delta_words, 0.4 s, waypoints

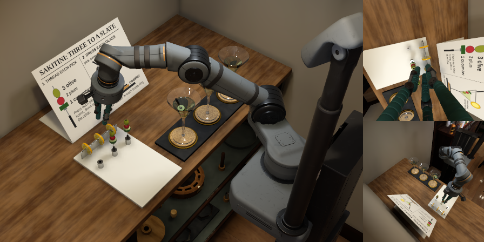R -246 1174 1127, -19 97 15, -97 -21 13, 18. Camera 1369, 1 73 69, 100 -1 0

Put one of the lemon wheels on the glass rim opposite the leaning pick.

R left 65 down 99 near 21 tipaway 0
